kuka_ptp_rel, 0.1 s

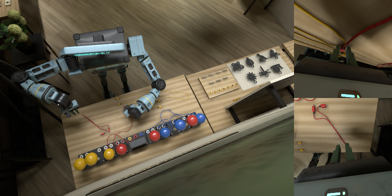R joints 149 69 -114 128 96 -80 40, 420 -302 1002, 18 6 -98, 30 -95 -1, 16. L joints 83 26 -70 88 100 -94 88, 409 65 817, -55 -33 -77, 51 -86 1, 21. Torso joints 410. Base. Camera 848 85 2208, -33 13 -94, 24 97 5

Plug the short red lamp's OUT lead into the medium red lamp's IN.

L: GRIP(20.8)
